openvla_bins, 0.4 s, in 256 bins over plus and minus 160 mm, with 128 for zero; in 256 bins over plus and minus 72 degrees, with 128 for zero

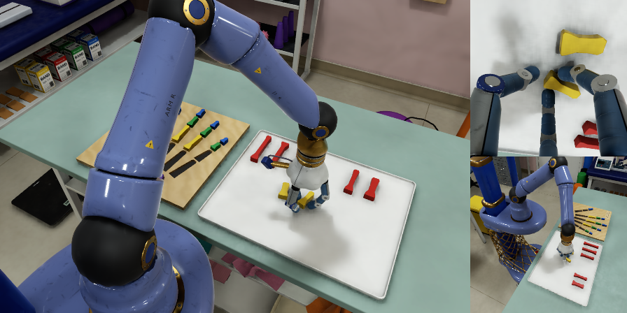R 159 109 906, 0 71 71, 69 -52 51, 27, tips 0 -21 147, 18 11 147, -19 11 147. Base. Camera 741, -1 -71 -71

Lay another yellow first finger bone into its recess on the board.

128 128 128 128 128 128 18 128 132 128 125 126 128 131 127 127 128 128 128
